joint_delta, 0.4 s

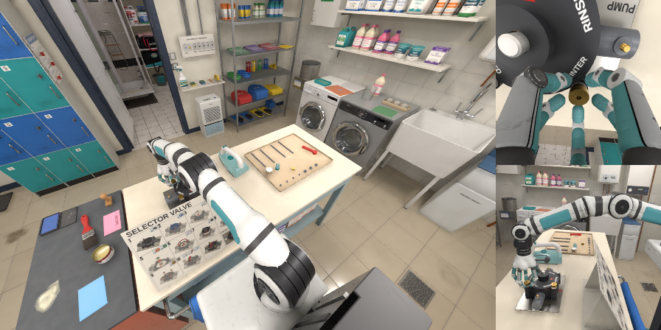R joints -11 68 44 1 68 -32, 779 145 101, -1 1 -100, 73 69 0, 39, tips 0 -27 146, 26 -8 147, 16 22 146, -16 22 147, -26 -8 146. Torso joints 767. Base. Head -33 44. Camera 12 143 856, 59 -39 -70, -55 -83 0

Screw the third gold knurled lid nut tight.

R499509482495513017499t500500499i500500499m500500499r500500499l501500500 B500500500
